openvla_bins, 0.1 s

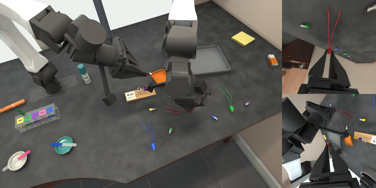R 9 -60 501, 84 6 53, -47 57 68, 9. L 158 47 576, 53 70 48, 54 -72 44, 13. Camera 574, -6 -57 -82

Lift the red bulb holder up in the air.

128 128 128 128 128 128 14 125 120 124 130 133 156 30
